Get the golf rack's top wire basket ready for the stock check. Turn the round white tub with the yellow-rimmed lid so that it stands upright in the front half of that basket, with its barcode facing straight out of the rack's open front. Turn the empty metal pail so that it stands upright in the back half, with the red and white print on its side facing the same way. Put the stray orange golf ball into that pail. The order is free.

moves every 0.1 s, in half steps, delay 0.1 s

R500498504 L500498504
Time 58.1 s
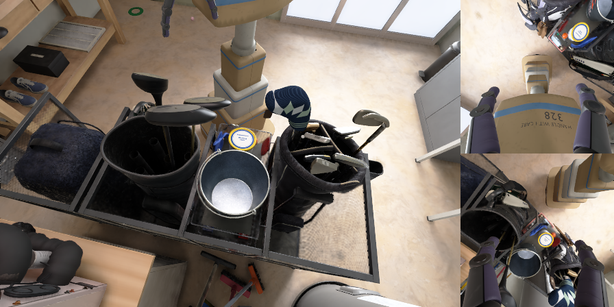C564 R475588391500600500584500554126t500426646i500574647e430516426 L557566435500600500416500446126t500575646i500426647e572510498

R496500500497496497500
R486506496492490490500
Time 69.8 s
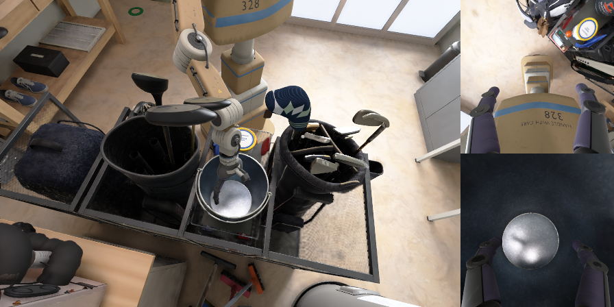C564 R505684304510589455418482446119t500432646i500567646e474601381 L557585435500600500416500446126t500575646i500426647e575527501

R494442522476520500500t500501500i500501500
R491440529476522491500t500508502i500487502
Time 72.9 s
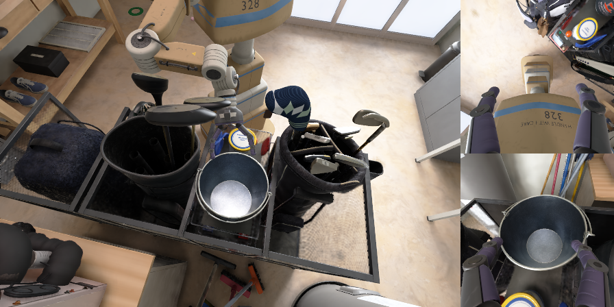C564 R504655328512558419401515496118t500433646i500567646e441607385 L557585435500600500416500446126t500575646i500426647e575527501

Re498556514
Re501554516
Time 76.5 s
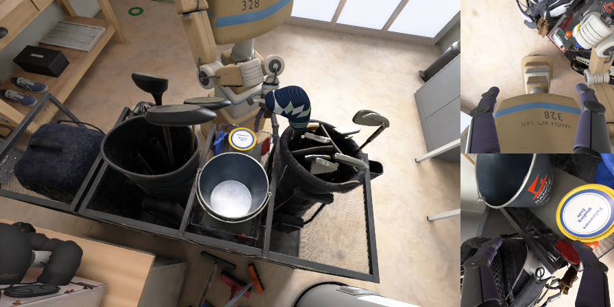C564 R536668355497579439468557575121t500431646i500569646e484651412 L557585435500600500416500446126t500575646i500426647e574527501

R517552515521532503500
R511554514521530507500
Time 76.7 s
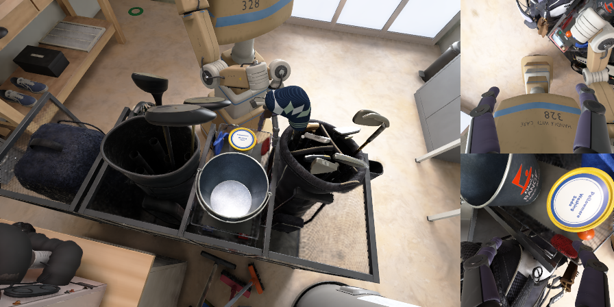C564 R538674356491583446478552583121t500431646i500569646e487650412 L557585435500600500416500446126t500575646i500426647e574527501

R504546511517522510500
R498536510512516512500
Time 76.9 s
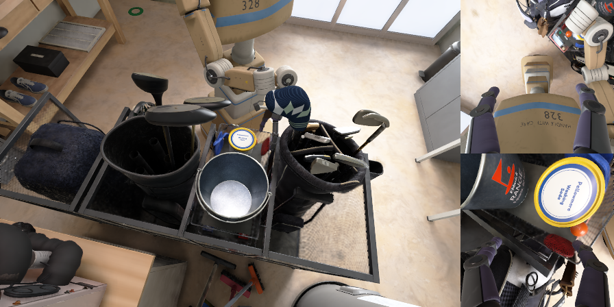C564 R539680357483587453485545588121t500431646i500569646e491648411 L557585435500600500416500446126t500575646i500426647e574527501

R497518507
R498504504
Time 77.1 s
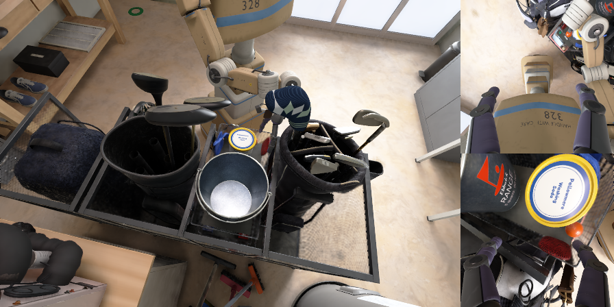C564 R538684358476587458488541591121t500431646i500569646e494646410 L557585435500600500416500446126t500575646i500426647e574527501

R499498502500500500500
hold
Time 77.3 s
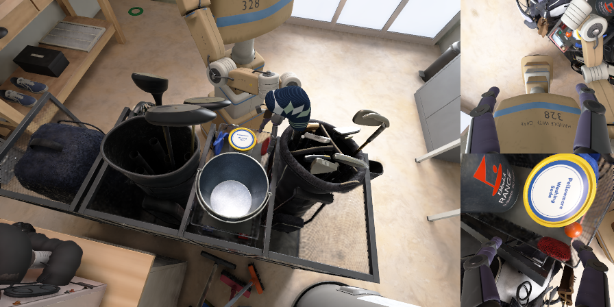C564 R538684358476587458488541591121t500431646i500569646e494646410 L557585435500600500416500446126t500575646i500426647e574527501

hold
hold
hold
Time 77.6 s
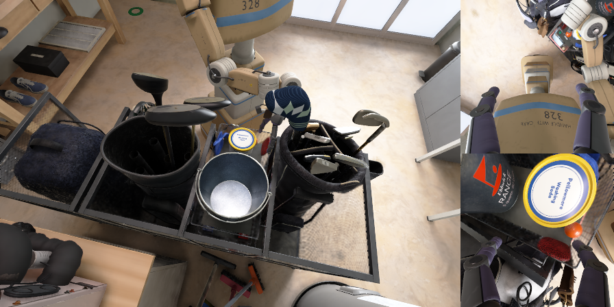C564 R538684358476587458488540591121t500431646i500569646e494645410 L557585435500600500416500446126t500575646i500426647e574527501

R493508501504500502500
R483522499507504503500
R469540501515508511500
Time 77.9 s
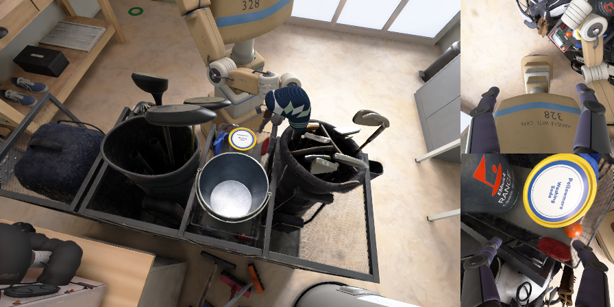C564 R537686358475588460488539591121t500431646i500569646e494645410 L557585435500600500416500446126t500575646i500426647e574527501

R458550505520510518500
R457544507522506524500
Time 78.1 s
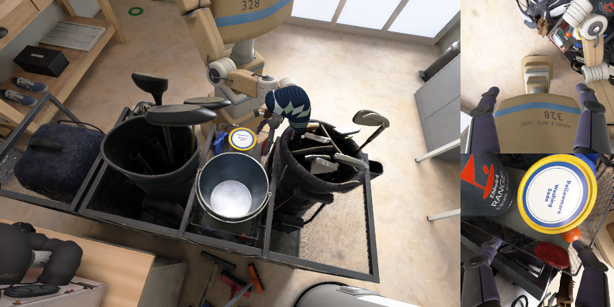C564 R535690358471589464489535593121t500431646i500569646e494645410 L557585435500600500416500446126t500575646i500426647e574527501

R460532510523502526500
R464520510520496529500
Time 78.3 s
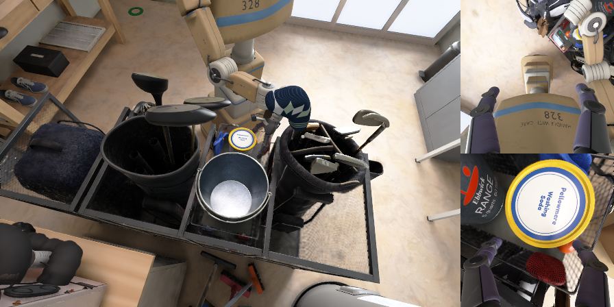C564 R530695358463589472489526596121t500431646i500569646e495644409 L557585435500600500416500446126t500575646i500426647e574527501

R466512511516490532500
R469506510510488531500
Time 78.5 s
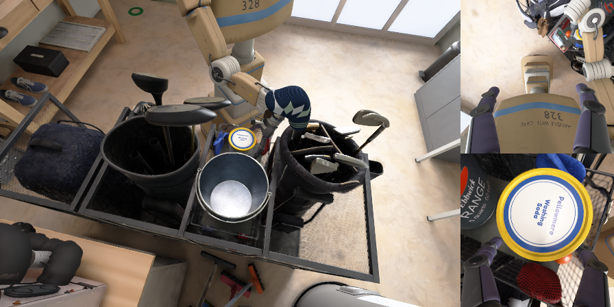C564 R526698359454586479487517598121t500431646i500569646e497641408 L557585435500600500416500446126t500575646i500426647e574527501

R474504508505488531500
R480504506502490525500
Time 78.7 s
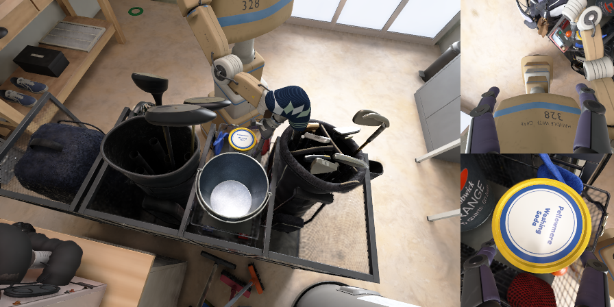C564 R522699360445581480481511598121t500431646i500569646e499639407 L557585435500600500416500446126t500575646i500426647e574527501

R487502505499492517500
R491500505
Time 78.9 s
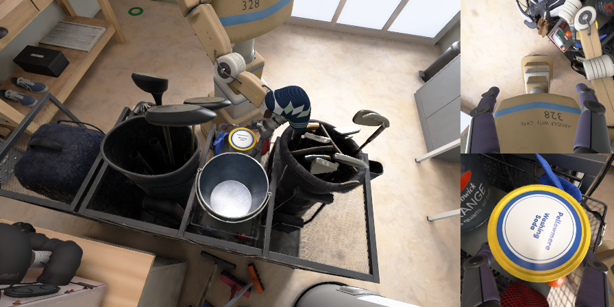C564 R520699360438576479476508597121t500431646i500569646e502636406 L557585435500600500416500446126t500575646i500426647e574527501

hold
R498496504500500500500
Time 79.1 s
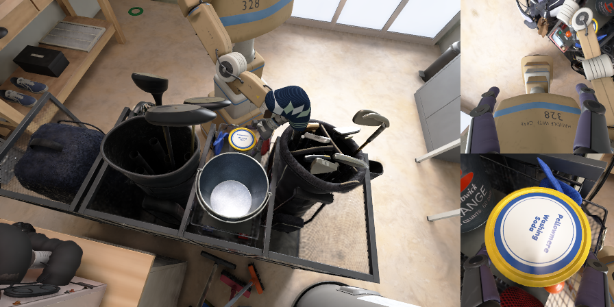C564 R519700361436573477474507596121t500431646i500569646e503636407 L557585435500600500416500446126t500575646i500426647e574527501

hold
hold
